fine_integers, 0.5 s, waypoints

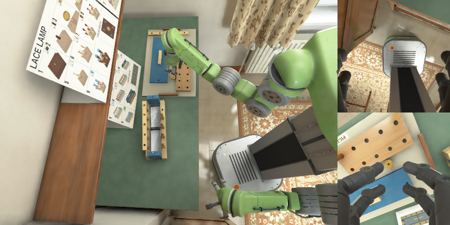R 390 -577 173, -1 0 -100, 71 70 0, 26, tips 18 -21 147, 18 21 147, -18 21 146, -18 -21 146. L 374 119 176, 0 0 -100, 0 -100 0, 126, tips 18 74 147, 18 -74 147, -18 -74 147, -18 74 147. Base. Camera 513 39 1213, -2 -34 -94, -96 27 -8
39040,-57657,17286,-12135,-28889,20,2558,1838,-2098,14659,1842,2060,14682,-1842,2086,14625,-1842,-2092,14621,37370,11890,17634,31396,-2,-8,12610,1842,7401,14657,1842,-7406,14654,-1842,-7405,14655,-1842,7408,14653,0,0,0

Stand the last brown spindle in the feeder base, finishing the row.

29810,-68939,13020,-5130,-30973,-68,2531,1838,-2106,14658,1842,2114,14673,-1842,2053,14618,-1842,-2058,14613,37352,11902,17629,31390,-5,-9,12610,1842,7401,14657,1842,-7406,14654,-1842,-7406,14654,-1842,7409,14653,2,6,1
